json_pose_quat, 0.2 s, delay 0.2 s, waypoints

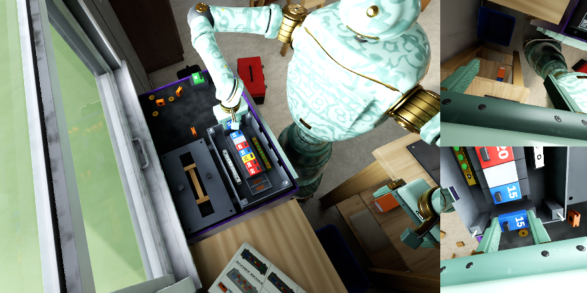R 407 -162 103, 0 0 -100, 96 -29 0, 43. L 348 368 303, -2 0 -100, -23 -97 0, 110. Base. Camera 676 194 907, -20 -35 -91, -77 63 -8
{"right": {"position": [0.407, -0.162, 0.103], "rotation": [0.001, 0.802, 0.597, 0.002], "gripper": 0.043}, "left": {"position": [0.348, 0.368, 0.303], "rotation": [0.000, 0.993, -0.118, -0.009], "gripper": 0.110}, "base": [0.000, 0.000, 0.000]}

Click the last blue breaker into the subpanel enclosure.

{"right": {"position": [0.408, -0.155, 0.101], "gripper": 0.033}, "left": {"rotation": [0.001, 0.993, -0.118, -0.009]}}
